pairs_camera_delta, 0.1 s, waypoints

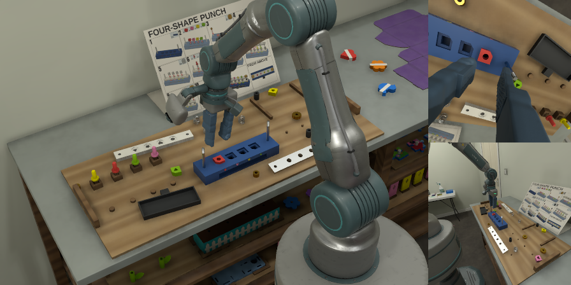R -8 -7 1628, -7 81 58, -81 29 -51, 34. Base. Camera 1174, -4 -76 -65

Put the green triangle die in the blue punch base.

position x=-60 y=+0 z=-13 rotation rx=-0.9 ry=-24.5 rz=-21.4 grip=+1 | base forward=+0 left=+0 turn_left=+0.0
